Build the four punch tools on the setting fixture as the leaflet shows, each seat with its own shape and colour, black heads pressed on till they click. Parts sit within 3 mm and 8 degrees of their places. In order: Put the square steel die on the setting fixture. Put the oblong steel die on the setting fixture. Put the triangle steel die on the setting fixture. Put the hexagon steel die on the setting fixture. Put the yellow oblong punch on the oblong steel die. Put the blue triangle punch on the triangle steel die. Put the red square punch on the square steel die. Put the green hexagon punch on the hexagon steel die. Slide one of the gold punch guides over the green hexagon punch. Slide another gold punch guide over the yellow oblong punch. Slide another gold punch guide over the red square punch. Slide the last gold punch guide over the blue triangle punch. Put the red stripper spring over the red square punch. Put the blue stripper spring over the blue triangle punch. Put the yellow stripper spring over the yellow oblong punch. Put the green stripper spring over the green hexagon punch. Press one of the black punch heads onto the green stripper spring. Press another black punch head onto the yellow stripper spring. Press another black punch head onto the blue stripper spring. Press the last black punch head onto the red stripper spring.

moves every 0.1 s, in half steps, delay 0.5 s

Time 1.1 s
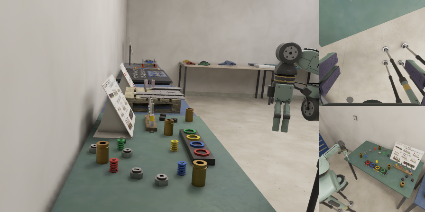C513 R604566487500600500528500596120e689536478

hold
B504499503
B513497512
B526494523
B538492533
B549490542
B556488548
B558488550
B559488551
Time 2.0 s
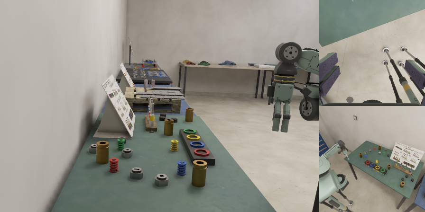C513 R603566485500600500526500597120e688536478

B556489549
B553489547
B544491538
B533493529
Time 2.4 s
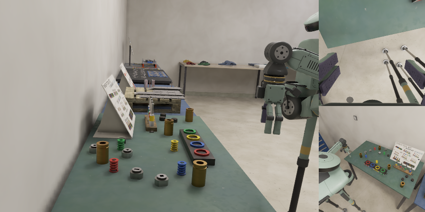C513 R592566478500600500513500599120e678536482

B522495519
B510498509
hold
hold
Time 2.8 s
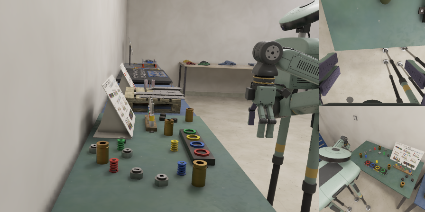C513 R580566469500600500498500600120e666536486

hold
hold
hold
hold
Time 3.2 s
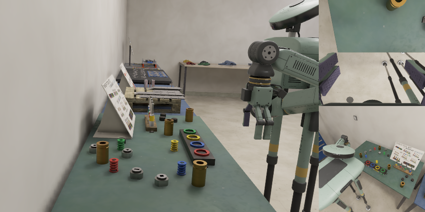C513 R577566465500600500493500600120e660536486

E499501
E490514
E476536
E464553
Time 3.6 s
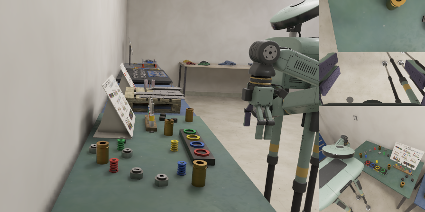C513 R578566465500600500493500600120e660536486

E465552
hold
hold
hold
hold
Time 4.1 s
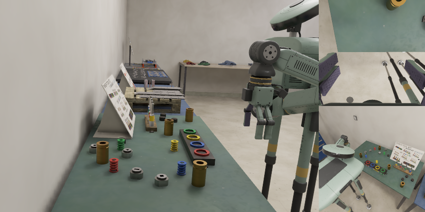C513 R578566465500600500493500600120e660536486

hold
hold
hold
R474512506500506500460e486478502
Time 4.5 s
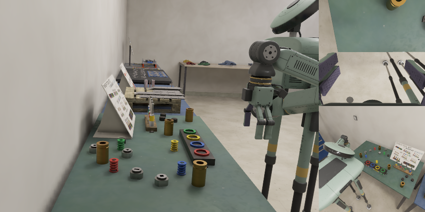C513 R578566465500600500493500600120e660536486

R446528512500512500460e466476494
R420540516500516500460e442494478
R402548518500520500460e424510468
R392552522500524500460e410518466
R392552522500524502466e410520472
R390554521500524502500e402524476
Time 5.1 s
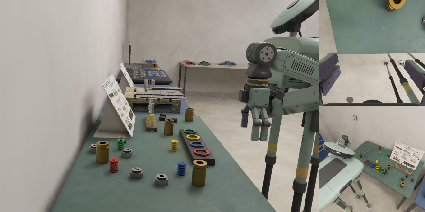C513 R574568466500600500497500600117e659534486

R392554522498522502500e402526482
R390554521498522502500e400528488
R390554523500524502500e396526496
R398550522500522502500
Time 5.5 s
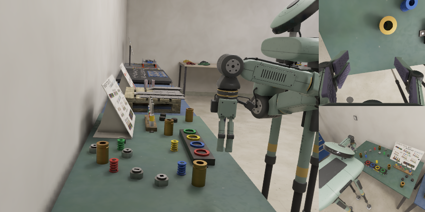C513 R552579471501600501513499599083e643535480

R406546518498520502500
R426536514498516502500
R452524510498510502500
R474512506500506502500
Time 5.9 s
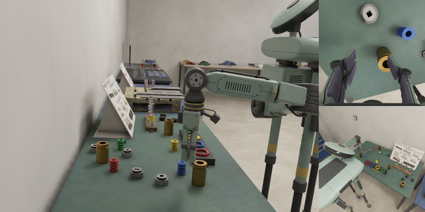C513 R528591475501600501530499596063e620540476

hold
hold
hold
hold
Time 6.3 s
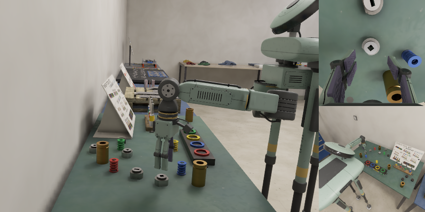C513 R510600479501600500543499590063e601546478

R502518498500514500500e504504498
R502538498500528500500e504514496
R502548498500524500500
R500546498500514500500
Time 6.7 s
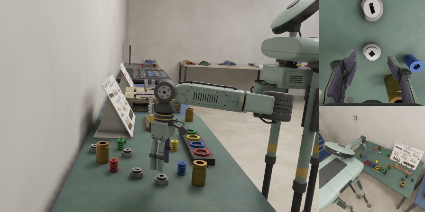C513 R508601480500600500544499590063e598547478

R500538500
R500528502500502500460
R500512500500500500460
R500506500500500500460
